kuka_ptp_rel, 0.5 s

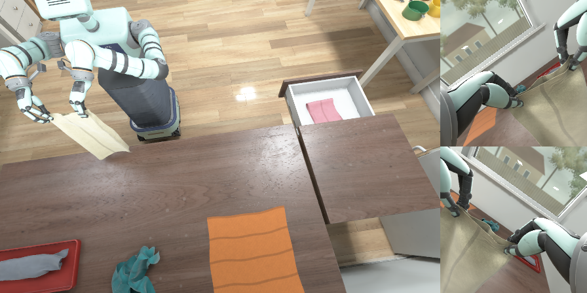R joints 124 56 -64 89 93 -87 93, 654 -63 1152, 33 26 -91, 94 0 34, 0, tips 12 31 106, 22 39 104, 4 42 106. L joints 106 40 -29 88 83 -113 91, 654 59 1152, 33 -26 -91, -94 1 -35, 0, tips 12 -32 106, 16 -45 106, 3 -42 107. Torso joints 120. Base. Camera 1110 505 1756, -39 2 -92, 14 99 -4

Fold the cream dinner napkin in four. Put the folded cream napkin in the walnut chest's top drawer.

R: PTP_REL {A1 0.05, A2 -0.02, A3 0.01, A4 -0.04, A5 0.05, A6 -0.05, A7 -0.01}
SET_base({forward -4.3, left 69.6, turn_left 0.21})
